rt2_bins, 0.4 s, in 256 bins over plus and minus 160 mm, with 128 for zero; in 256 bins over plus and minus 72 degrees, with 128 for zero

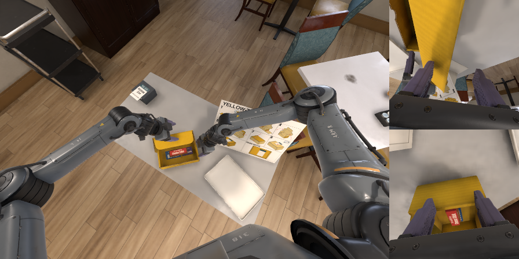R 390 -116 885, 5 35 -93, -99 14 0, 69. L 487 -11 1018, 3 -48 -88, 98 -14 11, 70. Base. Head -20 69. Camera 213 -20 1703, 34 -13 -93, -35 -94 0

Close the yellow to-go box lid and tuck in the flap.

0 128 128 128 128 128 128 66 129 128 127 129 129 128 139 128 128 128 128 128
